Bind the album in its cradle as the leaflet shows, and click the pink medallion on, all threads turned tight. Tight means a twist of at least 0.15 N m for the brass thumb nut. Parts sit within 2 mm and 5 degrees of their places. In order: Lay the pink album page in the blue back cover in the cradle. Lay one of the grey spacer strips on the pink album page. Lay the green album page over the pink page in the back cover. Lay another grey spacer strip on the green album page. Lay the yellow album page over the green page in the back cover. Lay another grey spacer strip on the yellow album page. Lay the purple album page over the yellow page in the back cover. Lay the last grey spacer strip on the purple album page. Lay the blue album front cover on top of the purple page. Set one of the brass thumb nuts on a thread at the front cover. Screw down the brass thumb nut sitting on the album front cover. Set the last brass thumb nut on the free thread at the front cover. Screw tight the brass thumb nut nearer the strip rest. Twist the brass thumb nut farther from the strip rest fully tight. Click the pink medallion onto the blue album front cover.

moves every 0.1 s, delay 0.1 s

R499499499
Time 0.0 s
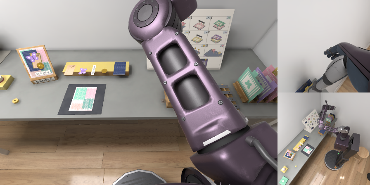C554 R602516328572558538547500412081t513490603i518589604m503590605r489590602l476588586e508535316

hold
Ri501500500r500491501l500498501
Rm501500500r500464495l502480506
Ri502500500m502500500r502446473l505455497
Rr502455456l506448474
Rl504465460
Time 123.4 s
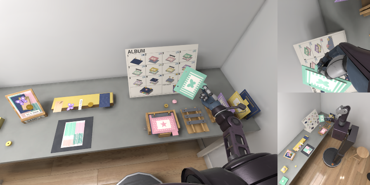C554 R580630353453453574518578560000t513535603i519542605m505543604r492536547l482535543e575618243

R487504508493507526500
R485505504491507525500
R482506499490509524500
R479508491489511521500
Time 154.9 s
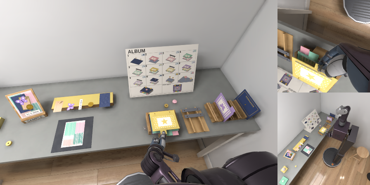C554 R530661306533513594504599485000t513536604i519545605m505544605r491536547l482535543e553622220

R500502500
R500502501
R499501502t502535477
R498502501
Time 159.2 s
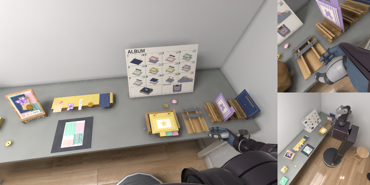C554 R591667309420555526555547569027t512519604i520559605m505559605r491533555l482532550e610571257

R511498511501477482500
R502499513502478482500
R491501514503478482500
R473502517506481481500
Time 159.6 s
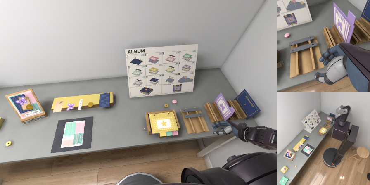C554 R596667313432573502539534585027t512519604i520559605m505559605r491533555l482532550e610569262

R460503520508484481500
R460501523509484480500
R469498526510483479500
R481496527509483479500
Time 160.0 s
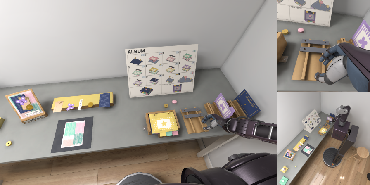C554 R585669322455589495523516596027t512519604i520559605m505559605r491533555l482532550e609572263

R489495527508483479500
R493496526508483478500
R495499524508484479500
R496506517506489486500
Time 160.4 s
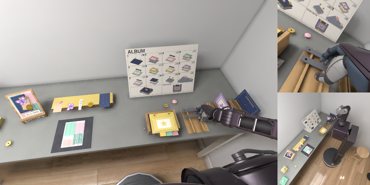C554 R580667333486599499500501600027t513519604i520559605m505559605r491533555l482532550e606576267

R498512509503494492500
R499510503
hold
hold
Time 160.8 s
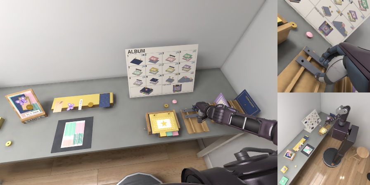C554 R580671338500600504489496599027t513519604i520559605m505559605r491533555l482532550e603582269

R499499499
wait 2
R499507499
R499514498501499500500
R499515498
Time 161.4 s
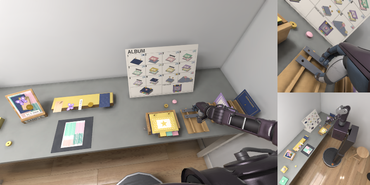C554 R580673338500600504489496599027t513519604i520559605m505559605r491533555l482532550e602584269

R499512499
R499507500
hold
hold
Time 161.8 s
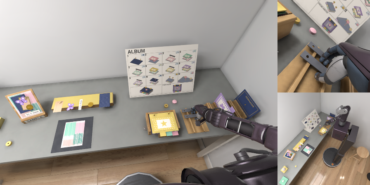C554 R580677338500600505488495599027t513519604i520559605m505559605r491533555l482532550e601587268

Rt500504500i500495500m500495500
hold
R499500499i500495500m500495500
Rt500503501i500496500m500496500
Rt500503500
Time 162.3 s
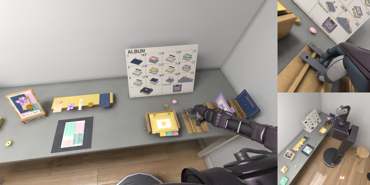C554 R580677338500600505488495599019t513523604i520555605m505555605r491533555l482532550e601587268

Rt500501500i500499500m500499500
Rt501505498i499498499m500498498r500501499l501501499
Rr500500497l501500498
Rt501507499i499496499m500496499
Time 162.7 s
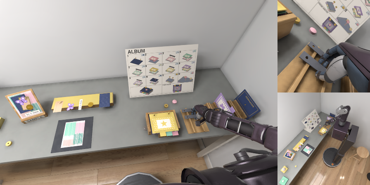C554 R580677337500600505488495599017t513523604i520553605m505553605r491534555l482533549e601587268

Rt500506499r500500498l500500498
R499498500r500500498l500500498
R499492500
R499485500
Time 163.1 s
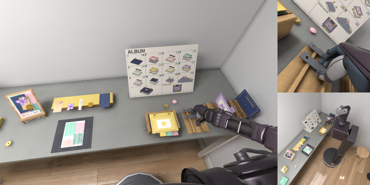C554 R580676338500600505489495599017t513524604i520553605m505553606r492533552l482533547e601586268

R497478500r500501498l500501499
R494474500
R487468500
R479465500
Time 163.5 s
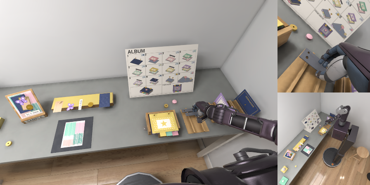C554 R579667338500600505489495599017t513524604i520553605m505553606r492534550l482534546e604581268

R467469500
R458477500
R452487498e492512509
R450495498
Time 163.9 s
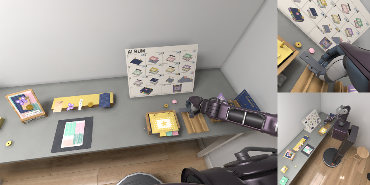C554 R564656338500600505489495599017t513524604i520553605m505553606r492534550l482534546e606576270

R449500498
R449502497
R451502497
R456501497
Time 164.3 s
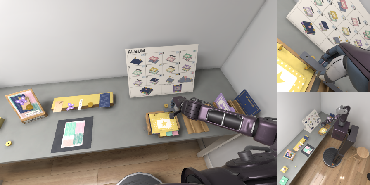C554 R544656337500600505489495599017t513524604i520553605m505553606r492534550l482534546e599587273

R466501498
R478500499
R489500499
hold
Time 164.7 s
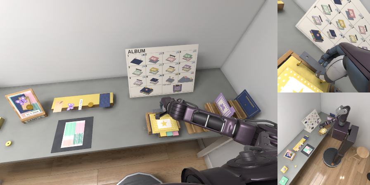C554 R532656336500600505489495599017t513524604i520553605m505553606r492534550l482534546e591596276

hold
hold
R499503497501500501500
R499505495502500501500
R499506494503500501500
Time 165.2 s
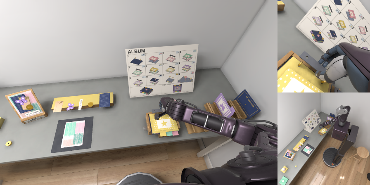C554 R531656336499600505489495599017t513524604i520553605m505553606r492534550l482534546e591597276

R499504495503500500500
R500503497
hold
R499500500
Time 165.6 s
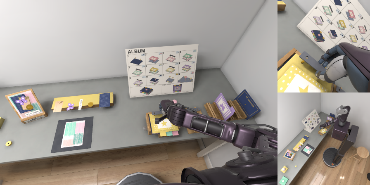C554 R531658334499600509489491599017t513524604i520553605m505553606r492534550l482534546e591598274

hold
R499500499
R499503499
R499506500
R499505500
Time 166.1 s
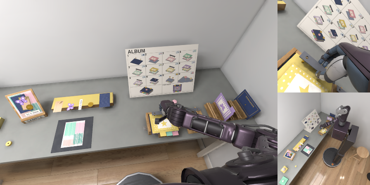C554 R531659334499600509489491599017t513524604i520553605m505553606r492534550l482534546e591598273

R499503500
R499502499
hold
R500501500
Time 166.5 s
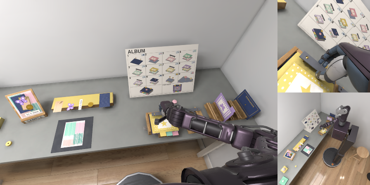C554 R531661334499600509489491599017t513524604i520553605m505553606r492534550l482534546e590599273

R500502500
R499502500
R498502500
R499502500
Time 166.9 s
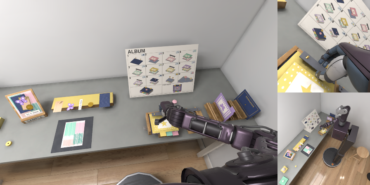C554 R531662334499600509489491599017t513524604i520553605m505553606r492534550l482534546e590599273

R499503499
R499502499
hold
hold
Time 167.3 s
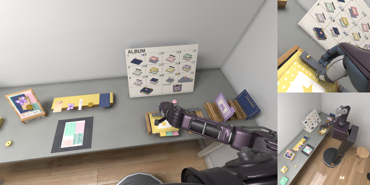C554 R531663334499600509489491599017t513524604i520553605m505553606r492534550l482534546e589600273

Rt500503499i500499499m500498499
Rt501500500i500499500m500499500
Rt500498500i500502500m500502500
Rt500496500i500504500m500505500
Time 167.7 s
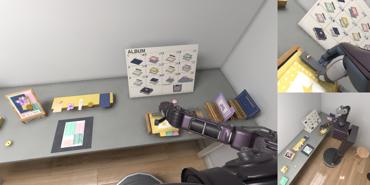C554 R531663334499600509489491599018t513523604i520553605m505553606r492534550l482534546e589600273

Ri500504500
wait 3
Ri500501500m500502500r500500501
hold
R500496500i500501500e503495503
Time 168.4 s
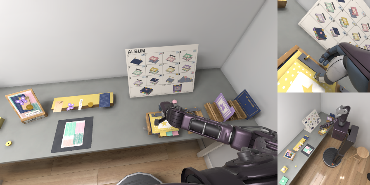C554 R531663334499600509489491599026t513519604i520557605m506558606r492534550l482534546e589600273

R501489500
R510484500501505501500t500501500r500500502l500500501
R525483500501513503500m500499500r500499502l500500502
R540485499502520504500t500502500i500499500m500498500r500500504l500499504
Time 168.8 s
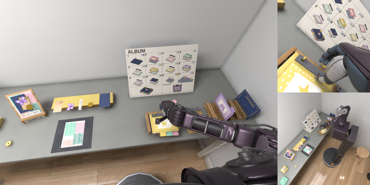C554 R533659334499600509491491599027t513519604i520558605m506560606r492534551l482534546e592597273

R550488499502525505500t500506499i500497499m500496499r500500502l501499502
R553490498502527506500t500502500i500499500m500499500r500500502l501499502
R554491499502527506500t500506499i500497500m500497499r500500499l501500500e520473490
R554491499503527505500t500500501i500501500m500499500r500500501l500500501e518472493
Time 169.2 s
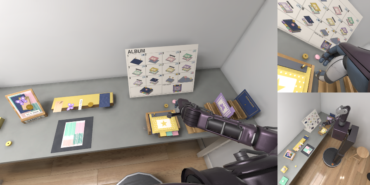C554 R555653334494599513529489595021t513523604i520557605m506557605r492534554l482533549e602586267

R553491499503527505500t500504499i500498499m500497499r500500499l500501499
R552490498503527505500t500499500i500499500m500499500r500500501l500500501
R552489499503527505500t500504499i500497500m500498500r500500499l500500499
R552488499503527505500t500499500i500502500m500501500r500500501l500500501
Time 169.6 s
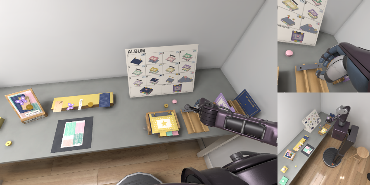C554 R575650334493598519560489579017t513526604i520555605m505555605r492534554l482533549e607577265

R551488498504527506500t500504500i499500500m500498500r500500499l500500499
R551487498505527506500t500498501i500500501m500500501r500500501l500500501
R551487497505527505500
R549488497504526505500m500501500
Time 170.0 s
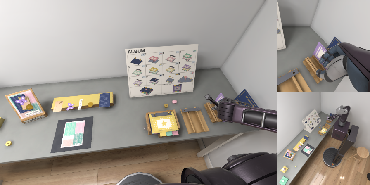C554 R597645333493596528586492550015t513527604i519555605m505554605r492534554l482533549e610563266

R547489498504525505500t500498500
R538494498503521504500
R523503499502513502500
R510507499501506501500
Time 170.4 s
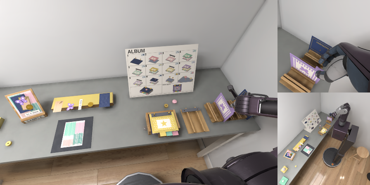C554 R616641332497594535598497517018t513524604i520554606m506555605r492534555l482533550e610552270

R502504499500502500500
hold
hold
R499500500
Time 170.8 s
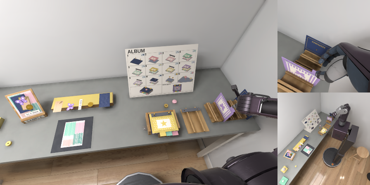C554 R619643332498593536599498512018t513524604i520554606m506555605r492534555l482533550e610555268

R499504500
R499510500
R498515499500500499500
R498516499
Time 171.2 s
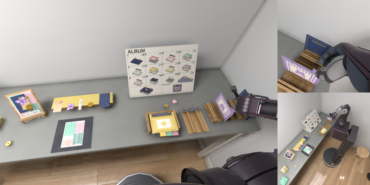C554 R619645332498593536599497512018t513524604i520554606m506555605r492534555l482533550e611558267

R498513500t500505500i500493499m500495500
R498506500501500499500
R499502499
Rt500504500i500495500m500495500
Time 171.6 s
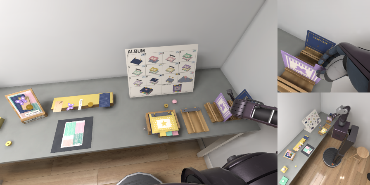C554 R619650332499593536599496512011t513527604i520549605m506551605r492534555l482533550e610566265

R499500500t500504500m500495500
Rt500504500i500496500m500495500
Rt500504500i500496500m500495500
Rt500504500i499500500m500496500
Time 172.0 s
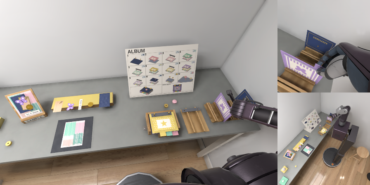C554 R619650332500593536599496512002t513531604i520545605m506546605r492534555l482533550e610567264

Rt500501500i499499500m500499500
Rt502516493i498492496m499493495r500500499l500500499
Rt504530483i496483492m498486490r500500497l501500498
R499496500t506538474i495479488m498481487
R498488500t506536475l501500498
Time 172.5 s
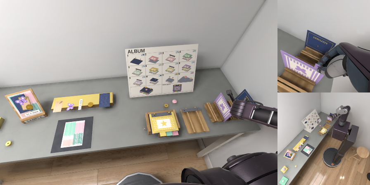C554 R619650332499593536599496512000t513535604i520543605m506544605r492534554l482533549e610567264

R498481499t506536475i494479488r500500498l501500498
R498477499r500500498
R495477500499503506500m498481487r500500498l500500498
R491481502499507515500
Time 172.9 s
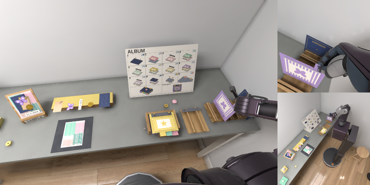C554 R618642332499593537599497511000t513536603i520543605m505544605r492534551l483533546e611558267

R487490502499510521500t506535476r500500498l500500498
R486498503499511524500
R485505502498512526500
R485508503499512526500r500501498l500501499
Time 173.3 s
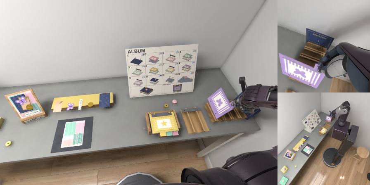C554 R613639333476590537596527497000t513535603i520543605m506544605r492534549l482533544e609545272

R483508504501512526500
R480506506502511526500
R478504508504510526500
R476501509505510526500r499501499l500501499
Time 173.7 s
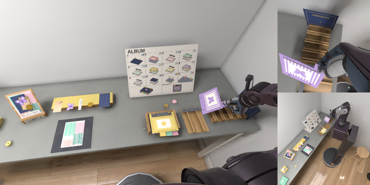C554 R605642336451575544578560483000t513535603i520543605m506544605r492534548l482534544e610548271

R474499511507510525500
R472497513508509525500
R470495514510509525500
R469493515511509525500
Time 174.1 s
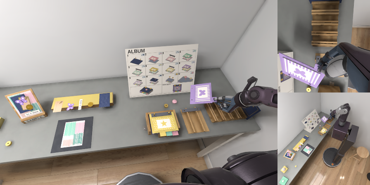C554 R594641341436549559549586482000t513535603i520543605m506544605r491535547l482535543e610554269

R468492517511509525500
R467490519512508525500
R466489519513508524500e495546482
R465488519514509524500e490555478
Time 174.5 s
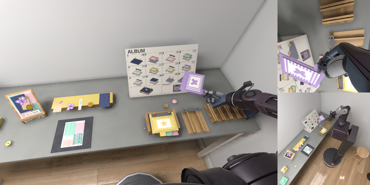C554 R581636349433514573514599494000t513535603i520543605m506544605r491535547l482535543e610563266

R464488517514510523500e484558479
R462489515513511523500
R457491510512512522500
R453494503510515521500
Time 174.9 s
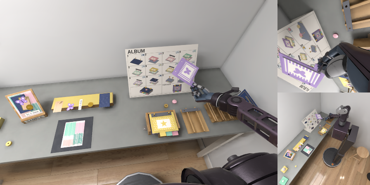C554 R567631357446479581482597514000t513535603i520543605m506544605r491535547l482535543e604585258

R450499492507518517500
R449505478503520512500
R454510465499520506500
R461514456494519500500e485517477
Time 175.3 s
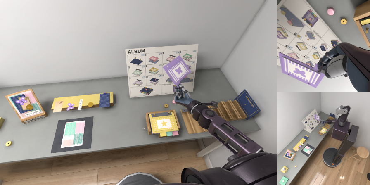C554 R548631352475463589467590528000t513536603i520543605m506544605r491535547l482535543e594603251

R469517453490516496500
R475520451487514493500
R478521450486514492500
R479521451485513491500
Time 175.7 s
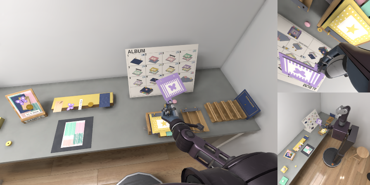C554 R535640330497480598481596519000t513536603i520543605m506544605r491535547l482535543e585610239

R478522450484513491500e465519468
R479522451485513491500
R479522452485513491500
R480521455486512491500e450511462
